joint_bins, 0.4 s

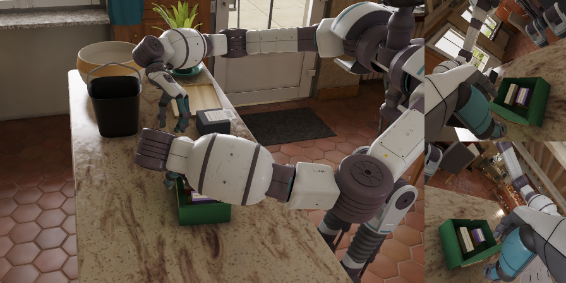R joints 76 45 -61 84 122 -79 -91, 689 -146 209, 18 35 -92, -50 84 22, 65, tips 22 16 153, 30 101 155, 6 101 154. L joints 85 33 -72 66 128 -93 -108, 729 112 209, 7 -37 -92, 73 65 -21, 61, tips 22 -17 153, 29 -99 155, 6 -99 154. Torso joints 569. Base. Camera 947 1042 938, -27 -79 -55, -95 30 3

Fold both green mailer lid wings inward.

124 135 126 137 125 151 166 118 128 131 128 128 124 128 128 125 128 123 135 127 137 132 149 163 118 128 126 128 128 130 128 128 130 128 128 128 128 128
